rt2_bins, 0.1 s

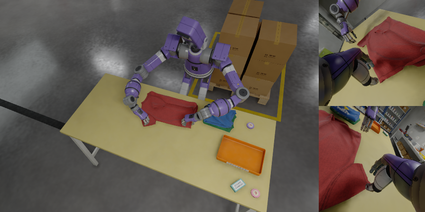R 594 -233 65, 0 0 -100, 24 97 0, 37, tips 15 21 124, 21 73 125, 4 72 125, -13 73 122. L 496 104 65, 0 0 -100, -12 99 0, 37, tips 15 -21 125, 21 -72 126, 4 -73 126, -13 -73 121. Base. Camera 1332 282 1432, -53 -27 -80, -38 92 -5

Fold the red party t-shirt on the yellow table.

0 129 128 125 128 128 134 158 128 128 128 128 128 128 128 128 128 128 128 128 128 126 125 128 128 122 156 128 128 128 128 128 128 128 128 128 128 128 128 128 128 128
